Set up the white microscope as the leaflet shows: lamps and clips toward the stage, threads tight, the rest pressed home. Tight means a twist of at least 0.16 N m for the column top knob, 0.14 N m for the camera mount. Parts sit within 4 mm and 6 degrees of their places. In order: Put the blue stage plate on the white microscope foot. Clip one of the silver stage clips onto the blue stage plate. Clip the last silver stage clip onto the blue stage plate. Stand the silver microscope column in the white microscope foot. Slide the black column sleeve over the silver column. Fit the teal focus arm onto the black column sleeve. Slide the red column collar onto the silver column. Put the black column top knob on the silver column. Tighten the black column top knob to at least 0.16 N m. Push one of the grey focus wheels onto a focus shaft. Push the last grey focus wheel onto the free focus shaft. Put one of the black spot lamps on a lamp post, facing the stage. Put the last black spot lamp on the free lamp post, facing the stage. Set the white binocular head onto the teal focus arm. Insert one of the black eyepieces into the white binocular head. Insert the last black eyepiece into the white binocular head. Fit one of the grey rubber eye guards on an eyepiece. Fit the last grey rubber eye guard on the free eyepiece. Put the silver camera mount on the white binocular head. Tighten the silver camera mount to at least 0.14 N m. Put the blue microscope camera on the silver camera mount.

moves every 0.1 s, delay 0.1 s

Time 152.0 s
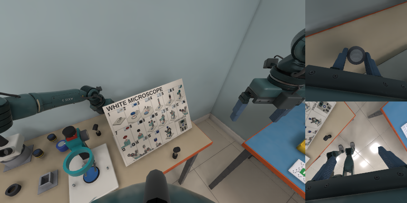C541 R576573314500600500600500497110e627540265 L438634379523593530597477495043e399554302

L476470465491477476500
L475470465491477477500
L474470465491477477500
L475469466491476476500
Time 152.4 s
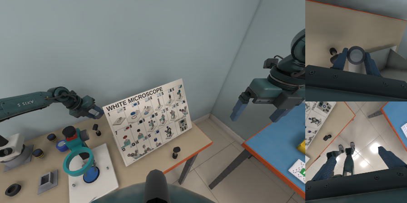C541 R576573314500600500600500497110e627540265 L427621365543585530580448530043e380549284

L475469467492476476500
L474469467492477476500
L473469466492477476500
L475472466491478476500
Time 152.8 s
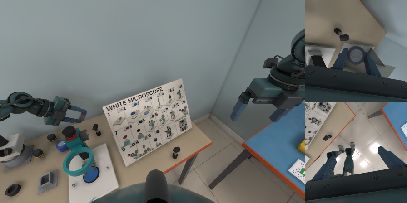C541 R576573314500600500600500497110e627540265 L417609352557573537548433557043e368545263

L478477466490479476500
L484487463488480476500
L490496460487482475500
L496506458486485474500e499492468
